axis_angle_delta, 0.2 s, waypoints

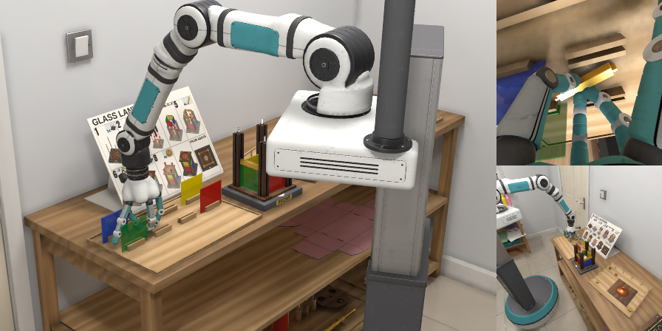R 584 -205 25, -9 1 -100, -99 8 9, 7, tips 0 -12 145, 107 -35 134, 6 11 144, -6 10 145, -107 -35 134. Base. Camera -107 1508 988, 21 -90 -39, -97 -24 1

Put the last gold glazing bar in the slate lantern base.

position: 0.0 0.0 0.5; gripper: 1.3; thumb: 0.0 2.8 -2.3; index: -0.6 0.2 0.5; middle: -1.3 -1.9 -1.6; ring: 1.4 -2.3 -2.0; little: 0.6 0.2 0.5
base: 0.0 0.0 0.0
